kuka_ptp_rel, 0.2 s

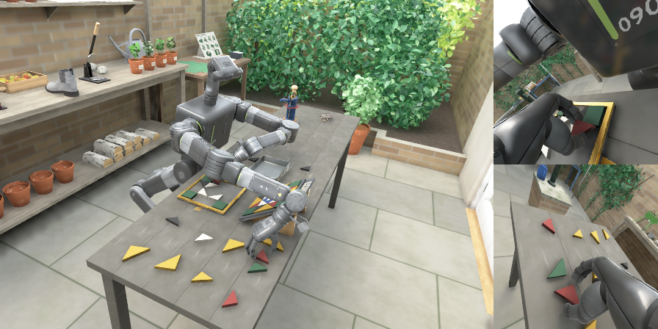R joints 106 34 -114 38 85 -110 137, 574 -482 27, 0 0 -100, -74 -67 0, 47, tips 15 16 124, 24 78 126, 7 78 126, -10 40 66, -22 39 59. L joints 89 6 -89 111 115 -45 -43, 198 -173 41, -24 -25 -94, 65 68 -35, 22, tips 16 -26 124, 24 -62 126, 6 -63 125, -10 -43 56, -22 -42 51. Torso joints 182. Base. Camera 850 -1272 823, -36 80 -48, 89 45 7

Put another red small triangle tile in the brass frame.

R: PTP_REL {A1 -0.91, A2 -0.17, A3 0.28, A4 -0.63, A5 -0.09, A6 0.54, A7 0.12}
R: GRIP(38.8)
R: SET_thumb({thumb_x 0.1, thumb_y 2.8, thumb_z 0.0})
R: SET_index({index_x 0.0, index_y -5.2, index_z 0.0})
R: SET_middle({middle_x 0.0, middle_y -5.2, middle_z 0.0})
L: PTP_REL {A1 -1.19, A2 0.11, A3 -0.67, A4 -0.25, A5 -0.63, A6 0.32, A7 -0.86}
L: GRIP(6.9)
